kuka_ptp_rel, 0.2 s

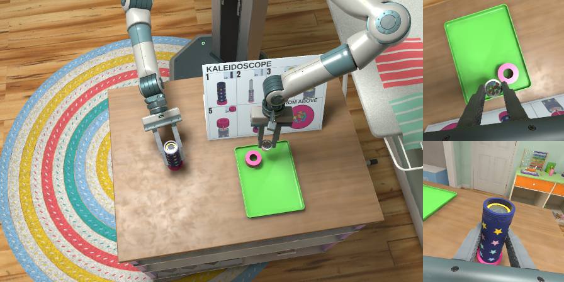R joints 38 -14 -61 54 -141 21 -14, 647 364 75, 44 79 -42, 88 -48 0, 46. L joints 85 88 -122 119 -126 57 88, 397 563 93, 17 15 -97, 68 -74 0, 36. Torso joints 814. Base. Camera 929 809 1395, -29 -28 -92, -67 74 -1

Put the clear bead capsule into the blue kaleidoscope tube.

R: PTP_REL {A1 -0.03, A2 0.01, A3 0.03, A4 0.06, A5 -0.08, A6 0.03, A7 0.03}
R: GRIP(36.4)
L: PTP_REL {A1 2.20, A2 -4.09, A3 3.41, A4 -0.23, A5 5.77, A6 3.36, A7 -7.04}
L: GRIP(0.0)
